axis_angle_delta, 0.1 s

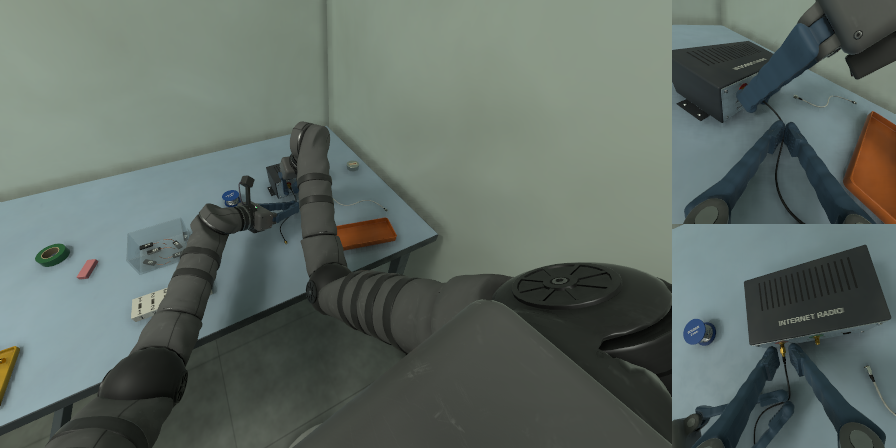R 712 -291 48, 51 6 -86, -12 -98 -14, 15. L 651 -268 27, 21 -89 -40, -95 -29 14, 0. Camera 87 -44 577, 57 -38 -72, -56 -83 0

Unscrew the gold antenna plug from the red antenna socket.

right position: 0.0 -0.1 0.0; rotation: 0.99 -0.11 0.00 20.5
left position: 0.0 0.0 0.0; gripper: 0.0
